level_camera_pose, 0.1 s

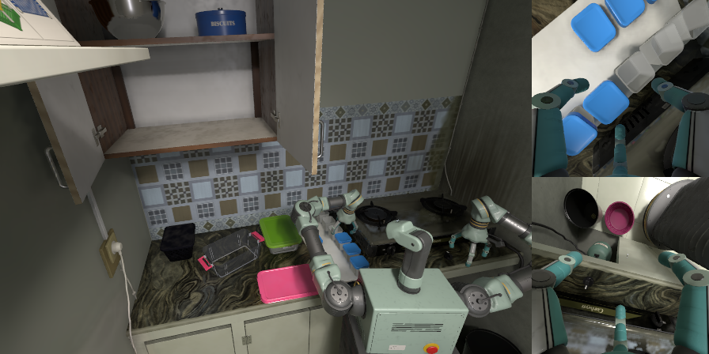R 838 851 927, 0 100 0, -100 0 4, 118, tips 0 -67 147, 58 34 146, -58 34 146. L 363 890 1203, -9 94 34, -5 -35 94, 99, tips 0 57 147, 49 -29 147, -49 -29 147. Base. Camera 1864, -2 43 90, 100 4 0
R710713482500600500400500504118t500500500i500500500m500500500 L591723551491594534495465594099t500500500i500500500m500500500 B500500500

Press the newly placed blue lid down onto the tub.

L586721548492594534549474583099i500499500
